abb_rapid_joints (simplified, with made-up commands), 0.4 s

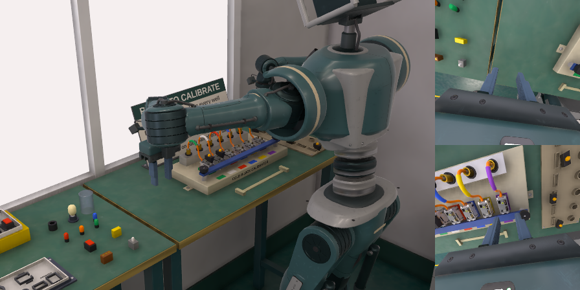R joints 69 42 -76 110 -105 95 -115, 425 -158 121, 1 0 -100, 0 -100 0, 32. L joints 110 79 -123 119 -93 76 -139, 365 358 126, 0 0 -100, 2 -100 0, 40. Torso joints 481. Base. Camera -692 1211 849, 64 -65 -42, -71 -70 0
T_ROB_R: MoveAbsJ [68.9,41.9,-75.6,109.6,-105.1,94.8,-115.1], v10, fine, tool0;
T_ROB_R: g_MoveTo 31.7;
T_ROB_L: MoveAbsJ [109.7,78.5,-122.9,119.0,-93.3,76.0,-139.2], v10, fine, tool0;
T_ROB_L: g_MoveTo 40.1;
Set_torso [480.8];
Set_base [0.0,0.0,0.0];

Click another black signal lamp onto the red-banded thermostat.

T_ROB_R: MoveAbsJ [66.4,57.4,-73.7,112.2,-103.4,90.7,-126.7], v300, fine, tool0;
T_ROB_L: MoveAbsJ [109.7,78.5,-122.9,119.0,-93.3,76.0,-139.1], v10, fine, tool0;
